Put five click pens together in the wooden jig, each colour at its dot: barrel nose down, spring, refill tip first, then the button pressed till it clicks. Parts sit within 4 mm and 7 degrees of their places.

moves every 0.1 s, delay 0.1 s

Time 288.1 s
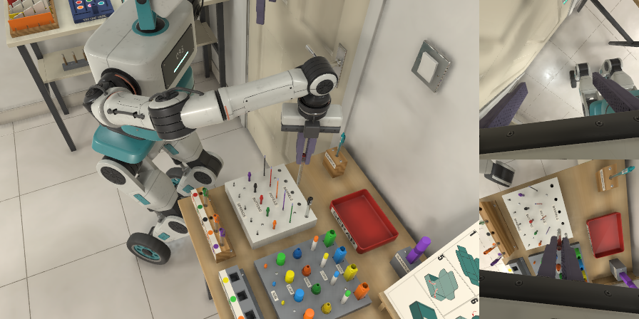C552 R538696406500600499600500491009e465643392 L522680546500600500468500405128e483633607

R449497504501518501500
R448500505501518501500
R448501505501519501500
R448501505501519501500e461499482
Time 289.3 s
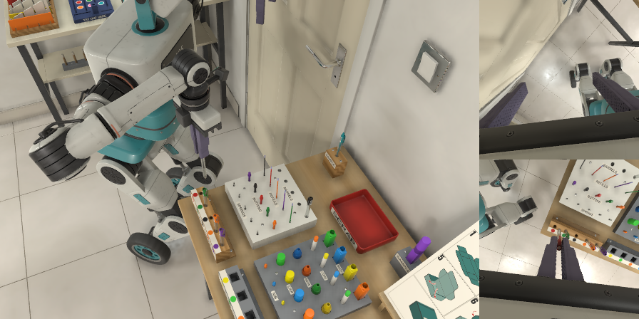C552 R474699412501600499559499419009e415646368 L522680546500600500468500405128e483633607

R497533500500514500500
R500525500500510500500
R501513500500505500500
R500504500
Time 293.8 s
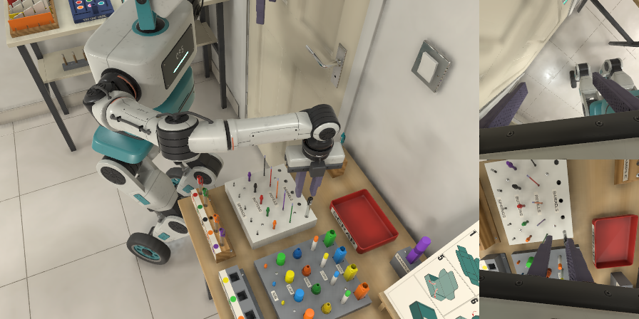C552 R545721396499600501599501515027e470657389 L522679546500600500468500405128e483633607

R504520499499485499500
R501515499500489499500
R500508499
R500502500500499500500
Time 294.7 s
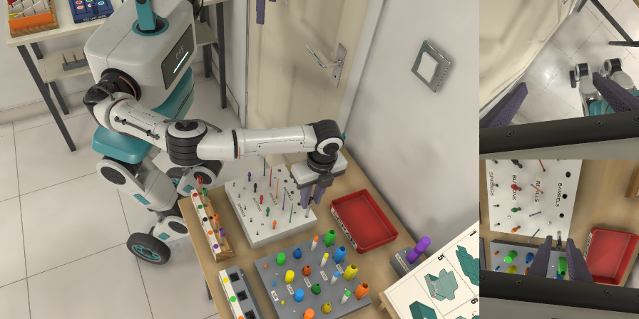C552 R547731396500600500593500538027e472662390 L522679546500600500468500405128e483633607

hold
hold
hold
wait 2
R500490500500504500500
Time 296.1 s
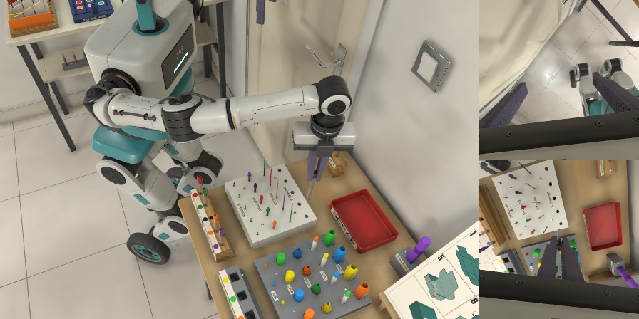C552 R545699396500600500600500494009e472649396 L522680546500600500468500405128e483633607

R456487497501518500500
R451496497501518501500
R450499498501519501500
R450501498501519501500
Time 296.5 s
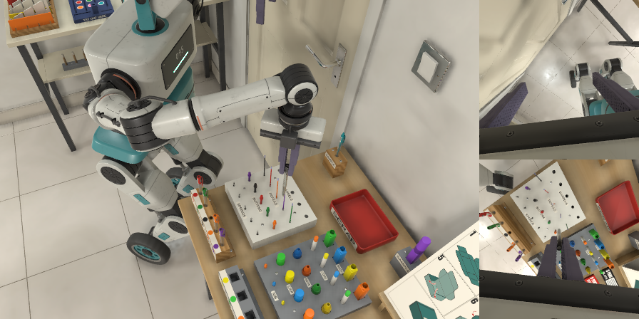C552 R525693394501600499594499467009e455642384 L522679546500600500468500405128e483633607

R450501497501518501500
R450501497500518501500e457502481
R450501498500518501500e457503484
R450501498501519501500
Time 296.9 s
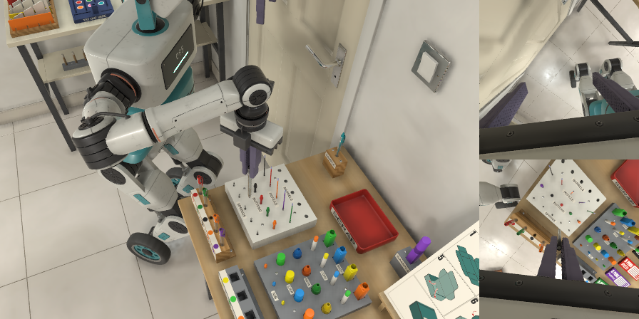C552 R504693393501600499581499442009e435642373 L522679546500600500468500405128e483633607

R451504497501519501500
R457516498500518501500
R466529499500518501500
R479536499501518501500
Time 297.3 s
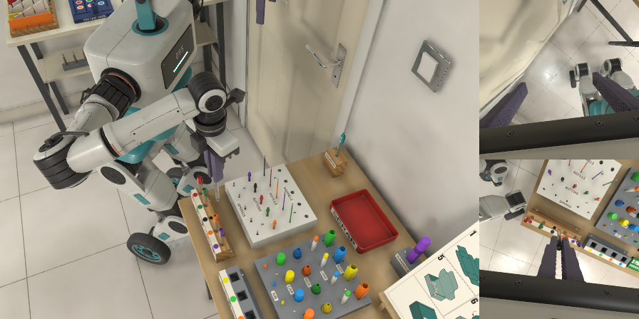C552 R484698392501600499561499421009e417649367 L522679546500600500468500405128e483633607

R491537499501518501500
R498531499500515501500e495509497
R500523500500510500500e497504499
R500513501500505499500
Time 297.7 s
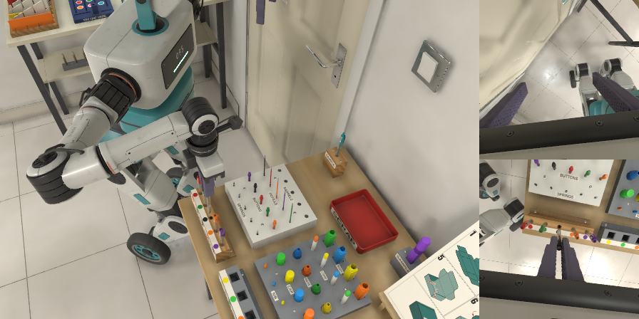C552 R480712392499600500540500409009e412657364 L522679546500600500468500405128e483633607

hold
hold
hold
R500509499
R500519499
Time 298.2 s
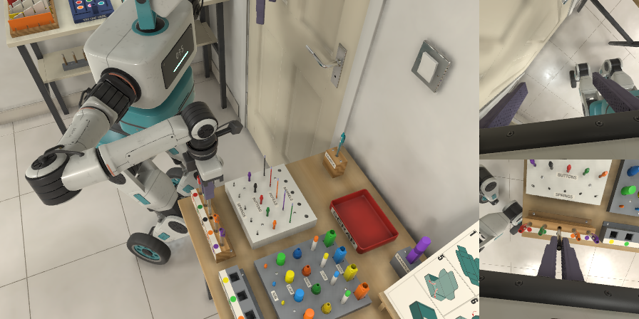C552 R480714392500600500538500407009e411658364 L522679546500600500468500405128e483633607

R500527500
R500528500
R500524500
R500517500
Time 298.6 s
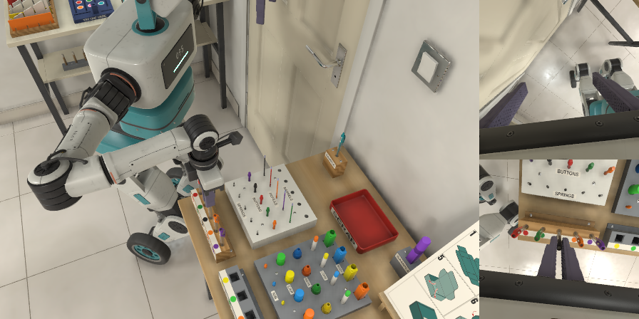C552 R480725392500600500538500408009e410662363 L522679546500600500468500405128e483633607

R500509500e501506499
Re501505499
hold
hold
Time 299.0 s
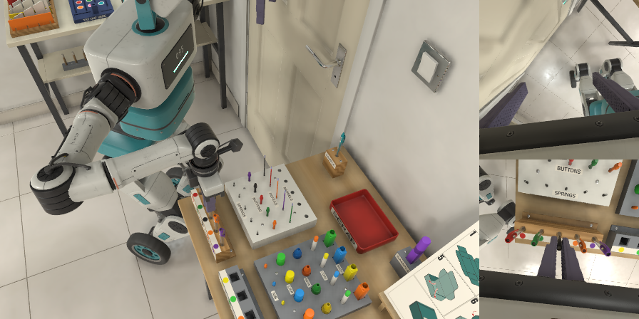C552 R480729392500600500538500407009e411664362 L522679546500600500468500405128e483633607

R500500500500500501518
hold
R500500500500500500500
hold
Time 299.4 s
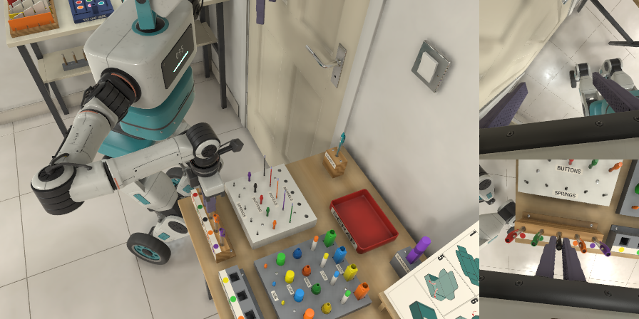C552 R480730392499600500538500408024e411664362 L522679546500600500468500405128e483633607

hold
hold
R500488500500500500492
R501478502
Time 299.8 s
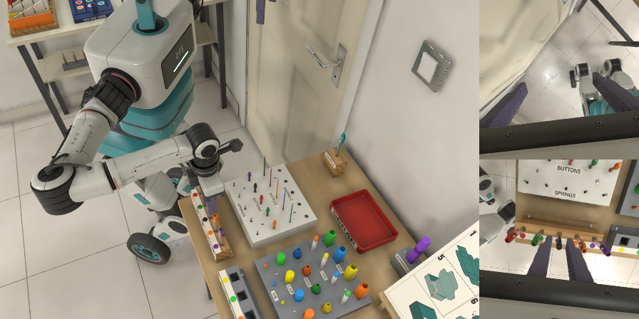C552 R480730392500600500538500407027e411664362 L522679546500600500468500405128e483633607

R507476514
R514479527
R520488537e534472510
R522499543e539473513
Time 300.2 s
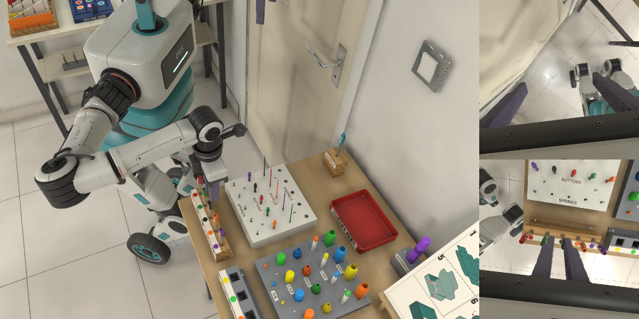C552 R483720398500600500538500407019e417658363 L522679546500600500468500405128e483633607

R522509544e541480514
R521518541e541488515
R517531531e534498511
R511541520e526507506
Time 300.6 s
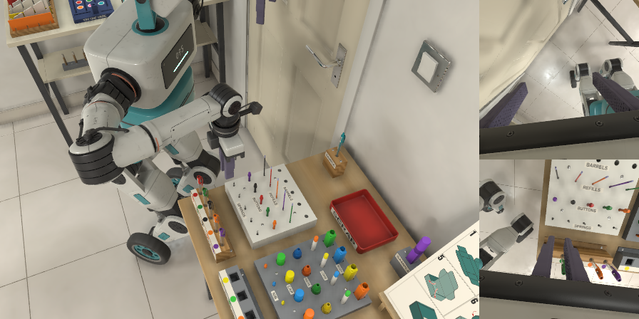C552 R493723416499600499538500408019e435648370 L522680546500600500468500405128e483633607

R505543509
R501538503
R500530501
R500521500
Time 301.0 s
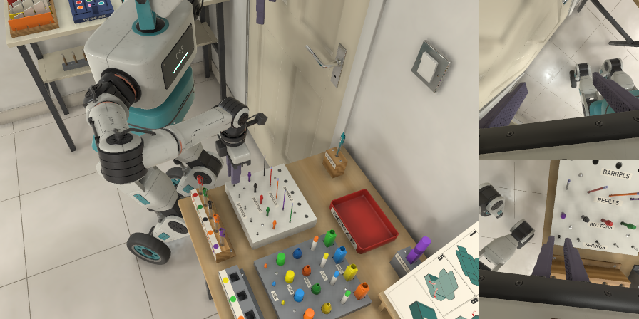C552 R495740422499600500538500407019e444653371 L522679546500600500468500405128e483633607

R500511499
hold
hold
hold
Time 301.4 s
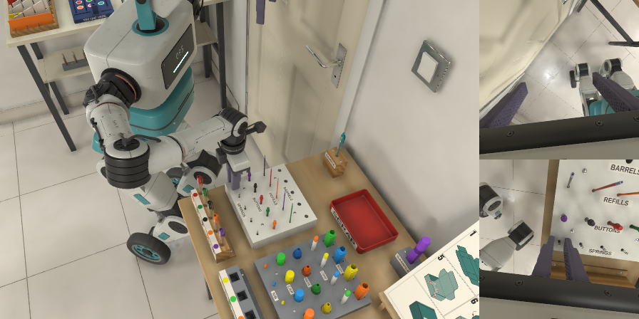C552 R495746422500600500538500407019e445655371 L522679546500600500468500405128e483633607

R500500500500500500481
hold
hold
hold
hold
